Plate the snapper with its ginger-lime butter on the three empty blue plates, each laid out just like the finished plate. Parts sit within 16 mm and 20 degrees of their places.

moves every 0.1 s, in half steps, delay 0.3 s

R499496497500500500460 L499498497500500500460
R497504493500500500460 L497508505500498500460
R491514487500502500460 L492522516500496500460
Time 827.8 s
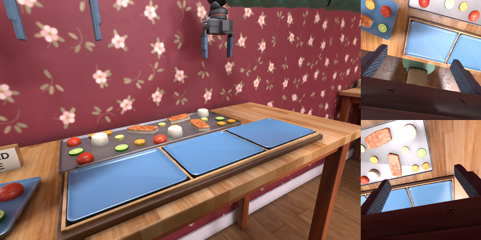C518 R538501449500600500587500549110e647466388 L448490348500600500587500549110e377453245

R483530478500502500475 L486542534500490500500
R475546468500504500500 L483560550503486499473e501524543
R471556463 L481574561503482499500e501526550
R468558461500504500500 L479572560500480500500e504528554
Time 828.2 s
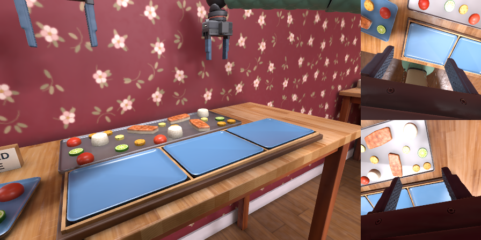C518 R536503447500600500587500549065e647467388 L446493351500600500586500552079e377454246

R469560459500506500500 L480572558500478500500e505530555
R468564456500506500500 L479574560502478501500e506532558
R467562458500506500500 L478576562502478501500e506534558
R469562459500506500500 L478574562502478501500e509536560
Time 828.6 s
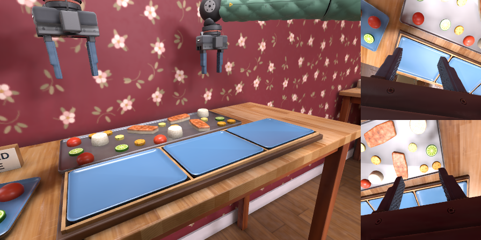C518 R530517440500600500589500546060e646470390 L442510365500600499577500563063e377459255

R469562459500506500500 L478576562502478501500e511538561
R468560461 L481574561503478499500e512538560
R470556462500504500500 L480570558501480498500e514538561
R475548465500506500500 L480566554500482500500
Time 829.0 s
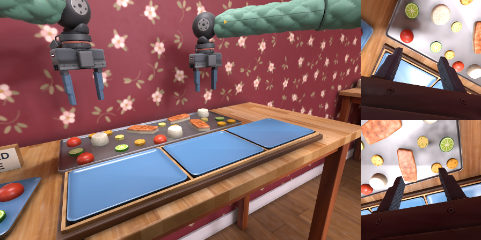C518 R523531432501600500591500542060e644473392 L438527379500600500566501576063e379465265

R481534474 L485552543502484501500
R487524483 L492534528502490501500
R493508489501502503500 L494514513502496501500
R498500492 L498502503
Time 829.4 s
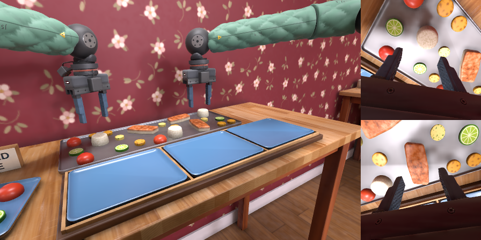C518 R517544425501600500592499538060e640475394 L434543392500600499553501585063e382472276

R500496496500500500500
hold
hold
hold
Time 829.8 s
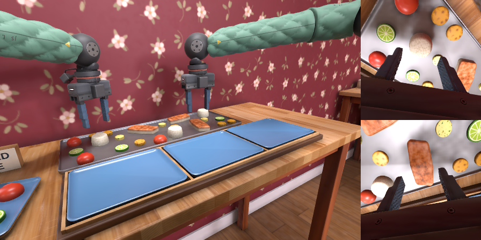C518 R516546423500600500593500537060e639477395 L433546395500600500551500586063e383474280

hold
R499494494 L499494494
hold
hold
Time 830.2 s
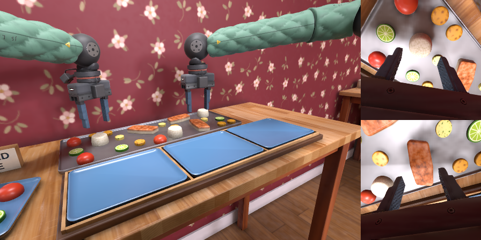C518 R515546423500600500593500538060e639477395 L433546396500600500551500586063e383474280

hold
R499516497e484506507 L499516497
R501536498e485514509 L500534496
R501548498e485524512 L498548496
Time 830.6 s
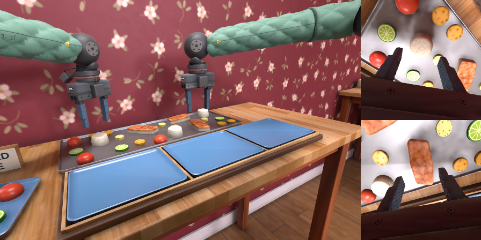C518 R515546423500600500593500538060e639477395 L433546395500600500551500586063e382474279

R501554498e485524512 L499554497
R501544498e484522511 L499544497
R499524497 L499524497
R500508496 L499510497
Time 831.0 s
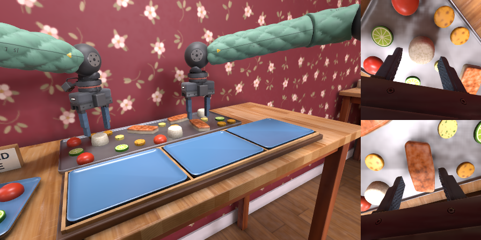C518 R516555423500600500593500538060e638479396 L433555395500600500551500586063e382477280

hold
hold
R498498499500498500485 L499496497500500500483
hold
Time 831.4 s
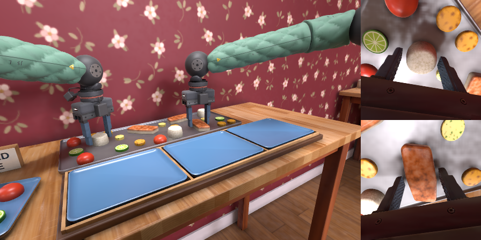C518 R516560423500600500593500538060e638481397 L433560395500600500551500586063e381481281

hold
hold
R499492497 L499494497
R499478497 L499480497
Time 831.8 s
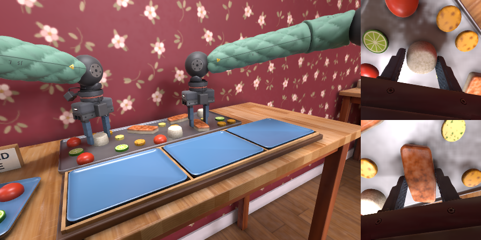C518 R516561423500600500592500538048e638481397 L433560395500600500551500586049e381481281

R499460497 L499462497e507490507
R500442496 L499442497e510480504
R500430496 L500430496e510480504
R499438497 L500438496e508486505
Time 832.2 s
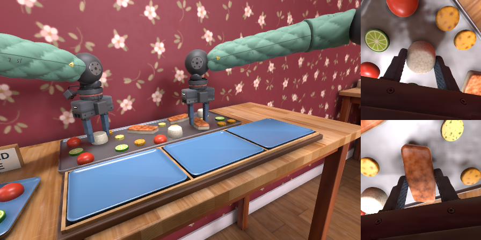C518 R516558423500600500592500538047e638481397 L433558395500600500551500586047e381480281

R499458497 L499460497e506496509
R498478499 L498480499e505502510
R498490499
hold
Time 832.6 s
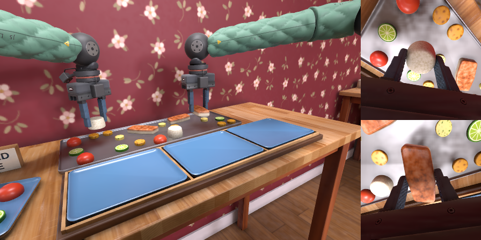C518 R516545423500600500592500538047e639476395 L433545395500600500551500586047e382474279

hold
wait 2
R500496477500510500500 L506494483
R501494453500520500500 L511494464
R501488427500534500500 L517490442
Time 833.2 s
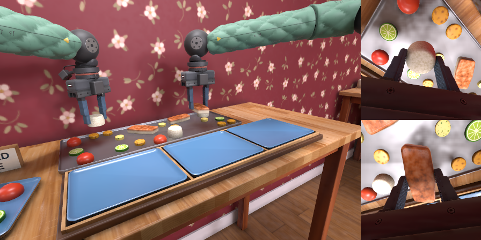C518 R516544423500600500592500538047e639475395 L433544395500600500551500586047e383473279

R500486406500548500500e497480493 L525488423e481496462
R503488398501558498500e494472491 L529488417e482494458
R502488395500564500500e491472492 L531488413e482496458
R502488395500566500500e488472493 L529490412e482498458
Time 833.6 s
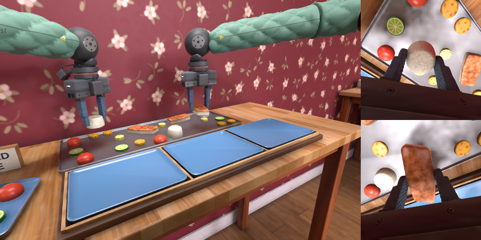C518 R516543414500600500597500524047e640474394 L435543388499600500551500586047e380472274

R502490400498564499500e485472493 L529488417e483498459
R502490400497564501500e481468493 L529490417e484500457
R503488398500564500500e478464491 L529490417e486500458
R501490397500564500500e473462490 L529494417e486500458
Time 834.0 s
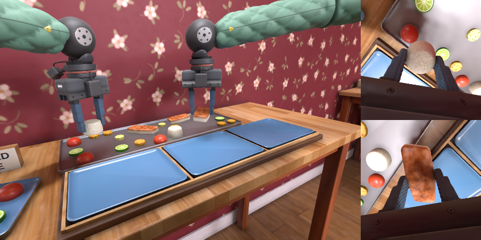C518 R516541391500600501597500477047e641466390 L441541369499600500551500586047e376469262

R501498401500562500500e469464493 L527504420e487506464
R502516418500552500500e466476498 L522520436e487512475
R502538437497540501500e464488505 L517538454e489520491
R501554468497524501500 L508550479e490528508
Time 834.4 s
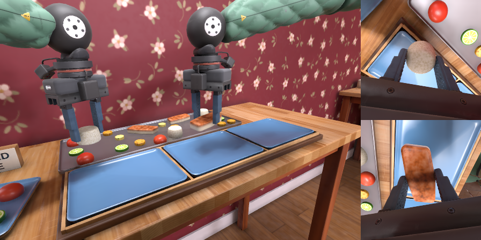C518 R516540369500600501575500433047e638457387 L448540351499600500551500586047e372468251

R502560489500510500500 L504556493e492530516
R501550498 L501548498e495524516
R501532498500500500509 L502530497500500500509
R502512497 L502512497
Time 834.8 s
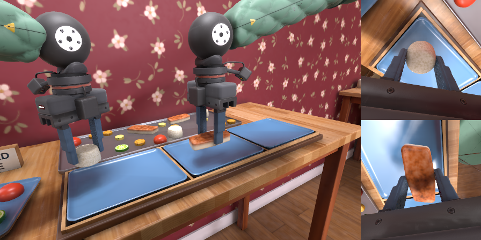C518 R516547355500600500551500414047e632453387 L451547341500600500551500586047e370471247

L502502497
hold
hold
hold
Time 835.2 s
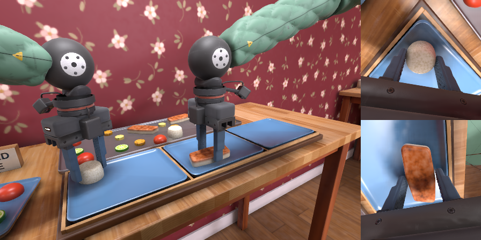C518 R516556355500600500550500413056e629456389 L451556340500600500551500586057e369474248

hold
R503498499
L503496499
R503498499
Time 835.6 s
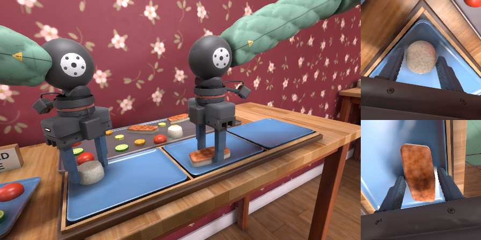C518 R516556355500600500550500413056e629456389 L451556340500600500551500586056e369474248

hold
hold
hold
R501476498 L503476499
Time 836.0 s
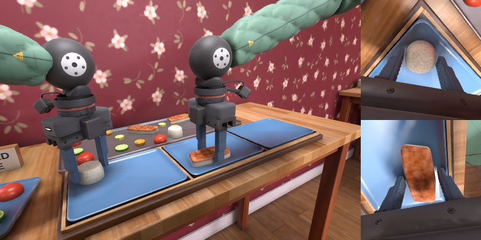C518 R516556355500600500550500413056e629456389 L451556340500600500551500586056e369474249

R500452500500500500488 L502452501500498500497
R498440511 L495440508500496500500e505480496
R492442528 L484444521502492501500e506482501
R480458554 L468460544500486500500e507494516
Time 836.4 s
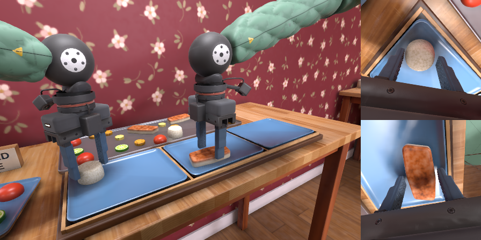C518 R516553356500600500550500413056e630456389 L451552341500600500551500586056e369473248

R471478576 L453478563500482500500e507500526
R467494590e480516513 L445494572500480500500e508504533
R467504590e475518517 L444502574500480500500e509508539
R467504590e471522520 L444504574502480501500e508512543
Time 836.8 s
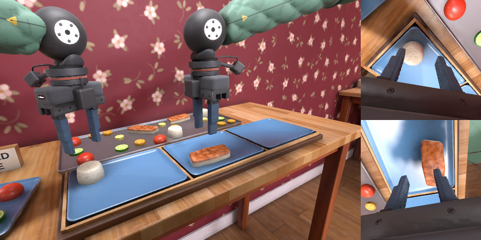C518 R513542364500600500550500413044e633454387 L446542348500600500543500590053e371469248

R467504590e467522519 L444504574502480501500e511514547
R468504589e464522520 L445504572502480501500e511514550
R467504590e461522520 L445504572502478501500e515514552
R466506592e455522519 L442506574502478501500e514516556
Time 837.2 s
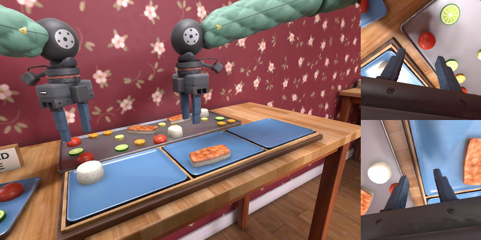C518 R506543386501600499550499413044e629457390 L433543365500600500529500596053e372470254

R468506589e455522519 L445506572502480501500e518518558
R470504582e453524518 L451502566502480501500e519518557
R472502575e454522516 L457502558502482501500e518518554
R479500556e461520513 L466502543502488501500e516516546
